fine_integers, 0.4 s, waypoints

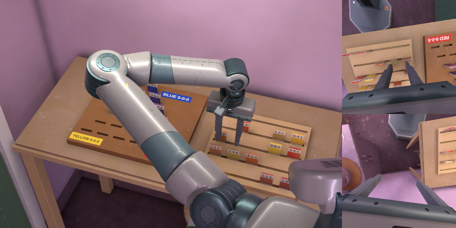R 681 -21 241, 0 0 -100, 0 100 0, 128. L 417 423 114, 0 2 -100, -29 96 2, 46. Base. Camera -500 -86 1316, 54 43 -72, 59 -81 -3
68083,-2101,24064,-6,-31393,44,12800,41650,42281,11390,4540,-31077,-345,4605,0,0,0

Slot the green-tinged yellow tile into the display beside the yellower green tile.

68060,-2048,24102,-8,-31397,21,12800,41848,40021,10301,4552,-31104,-36,4604,5,-3,0
